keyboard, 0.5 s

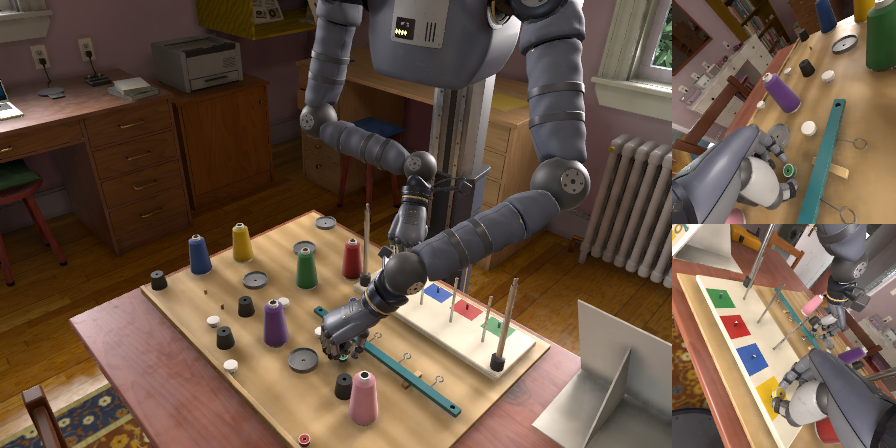R 169 685 942, 0 100 0, -30 0 -95, 4, tips 16 34 124, 15 62 125, 7 45 63, -10 42 56, -22 41 51. L 10 716 704, 0 100 0, 100 0 5, 15, tips 15 -26 124, 15 -68 126, 6 -43 74, -10 -40 66, -21 -39 60. Base. Camera 746, 0 52 85, 100 1 0

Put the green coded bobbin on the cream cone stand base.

R> f14 x4 thumb 0 -1 1 ring 0 1 -1 L> f3 x11 thumb 0 -4 0 index 1 8 0
